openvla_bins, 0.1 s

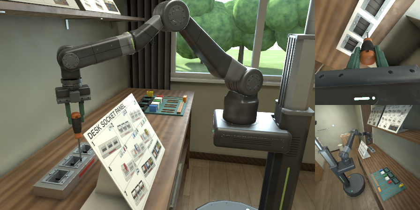R -295 52 850, 0 95 32, 90 -14 42, 31. Base. Camera 541, 0 -95 -32

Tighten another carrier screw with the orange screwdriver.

128 128 128 128 165 140 50 128 128 128
